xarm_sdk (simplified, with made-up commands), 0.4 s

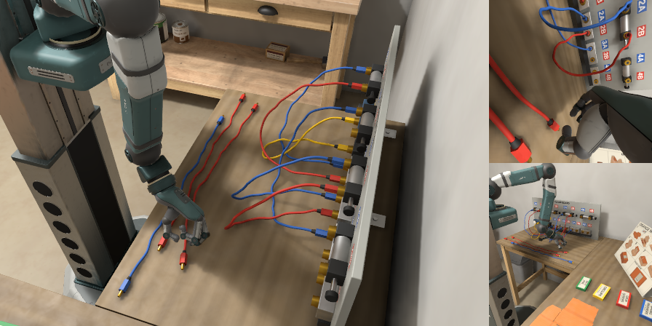R 394 -248 47, 1 -55 -84, 100 2 0, 12, tips 18 28 107, 18 66 108, 7 44 74. Base. Camera 694 -741 874, -21 67 -71, 95 30 0
arm.set_servo_cartesian([393.9, -248.3, 46.5, -180.0, 33.1, 91.3])
arm.set_gripper_position(105)
arm.move_thumb(17.6, 28.0, 106.6)
arm.move_index(17.7, 65.7, 107.8)
arm.move_middle(6.6, 44.0, 74.1)
base.move(0.0, 0.0, 0.0)

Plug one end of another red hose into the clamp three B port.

arm.set_servo_cartesian([391.7, -249.8, 11.8, -179.8, 36.9, 94.2])
arm.set_gripper_position(103)
arm.move_thumb(17.6, 27.8, 106.6)
arm.move_index(17.7, 65.6, 107.8)
arm.move_middle(6.6, 44.0, 74.2)
